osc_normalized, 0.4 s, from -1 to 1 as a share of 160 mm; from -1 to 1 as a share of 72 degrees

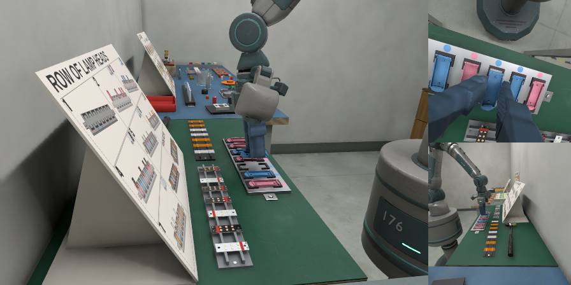R 432 -188 49, -6 15 -99, 27 95 13, 19. Base. Camera 783 358 310, -38 -85 -35, -91 40 2

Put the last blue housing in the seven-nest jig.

[0.003, 0.006, -0.093, 0.000, 0.000, 0.000, 0.62, 0.000, 0.000, 0.000]
